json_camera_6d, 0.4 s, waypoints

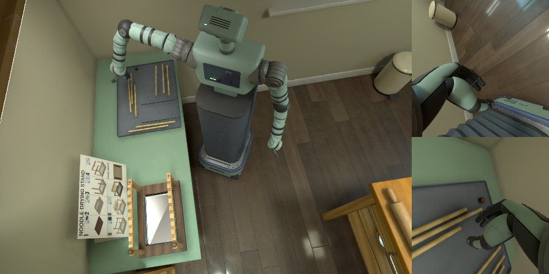R -515 -390 1755, 36 45 82, -46 -68 57, 31, tips 12 18 105, 18 61 105, 3 62 105. L 465 68 1856, -33 30 89, -81 40 -43, 30, tips 13 -18 104, 17 -61 105, 3 -60 105. Base. Camera 2300, -6 -41 -91
{"right": {"position": [-0.515, -0.390, 1.755], "rotation": [-0.816, 0.577, 0.038, -0.456, -0.683, 0.571], "gripper": 0.031, "thumb": [0.012, 0.018, 0.105], "index": [0.018, 0.061, 0.105], "middle": [0.003, 0.062, 0.105]}, "left": {"position": [0.465, 0.068, 1.856], "rotation": [0.485, 0.867, -0.112, -0.809, 0.397, -0.434], "gripper": 0.030, "thumb": [0.013, -0.018, 0.104], "index": [0.017, -0.061, 0.105], "middle": [0.003, -0.060, 0.105]}, "base": [0.000, 0.000, 0.000]}

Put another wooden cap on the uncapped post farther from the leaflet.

{"right": {"position": [-0.574, -0.480, 1.854], "rotation": [-0.949, 0.307, -0.070, -0.308, -0.856, 0.415], "gripper": 0.031, "thumb": [0.013, 0.018, 0.105], "index": [0.018, 0.061, 0.105], "middle": [0.003, 0.062, 0.105]}, "left": {"position": [0.465, 0.067, 1.856], "rotation": [0.485, 0.868, -0.111, -0.809, 0.397, -0.433], "gripper": 0.030, "thumb": [0.013, -0.018, 0.104], "index": [0.017, -0.061, 0.105], "middle": [0.003, -0.060, 0.105]}, "base": [0.000, 0.000, 0.000]}
